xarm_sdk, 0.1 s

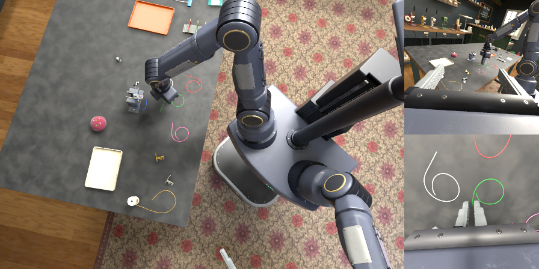R 235 -473 12, -1 0 -100, -3 100 0, 10. L 509 23 235, -24 -97 -7, -96 23 13, 110. Camera 374 -132 960, -14 -14 -98, -72 69 1
right.set_servo_cartesian([235.0, -472.9, 12.1, 179.8, -0.5, -178.6])
right.set_gripper_position(75)
left.set_servo_cartesian([509.2, 22.6, 235.0, 119.0, -81.7, -42.8])
left.set_gripper_position(850)

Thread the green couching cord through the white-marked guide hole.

right.set_servo_cartesian([234.0, -473.5, 10.9, 179.9, -0.7, -178.4])
right.set_gripper_position(55)
left.set_servo_cartesian([509.1, 22.5, 235.1, 119.0, -81.6, -42.8])
